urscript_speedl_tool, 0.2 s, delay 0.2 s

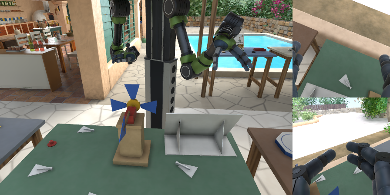R -183 274 1060, -63 -1 -78, -78 1 63, 18, tips 0 -18 146, 12 17 146, -12 17 146. L 335 215 705, 10 68 -73, -98 -6 -19, 126, tips 0 75 145, 12 -74 147, -12 -74 147. Base. Camera 797, -1 44 90, 100 2 0

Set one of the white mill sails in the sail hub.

speedl(in_tool([0.000, 0.000, 0.000, 0.00, 0.00, 0.00]), a=5) # right
rq_move(219) # right
set_thumb([0.000, 0.000, 0.000]) # right
set_index([0.000, 0.000, 0.000]) # right
set_middle([0.000, 0.000, 0.000]) # right
speedl(in_tool([0.000, 0.000, 0.000, 0.00, 0.00, 0.00]), a=5) # left
rq_move(0) # left
set_thumb([0.000, 0.000, 0.000]) # left
set_index([0.000, 0.000, 0.000]) # left
set_middle([0.000, 0.000, 0.000]) # left
set_base([0.007, 0.135, -0.43])
